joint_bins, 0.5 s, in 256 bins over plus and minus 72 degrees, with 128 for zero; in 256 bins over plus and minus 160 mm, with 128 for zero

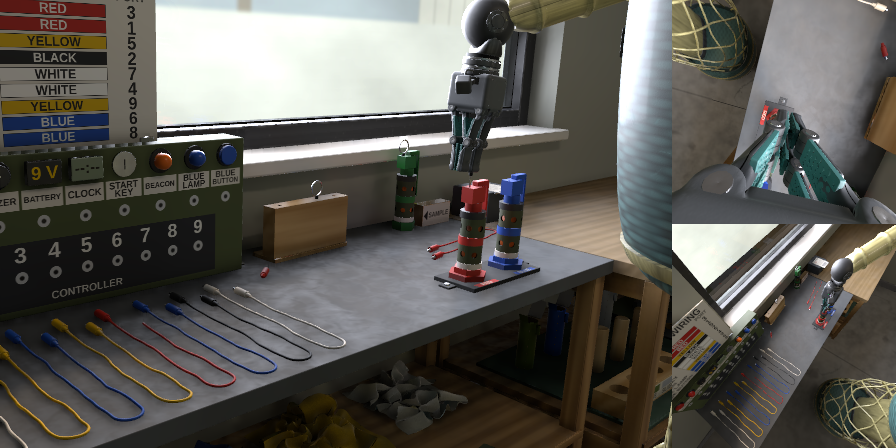R joints 132 76 31 127 -89 -64 -33, 542 -392 221, 3 12 -99, 98 -20 0, 2. Torso joints 844. Base. Camera 5 784 423, 54 -80 -24, -82 -57 5

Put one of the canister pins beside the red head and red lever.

126 127 127 128 127 130 128 0 128 128 128 128
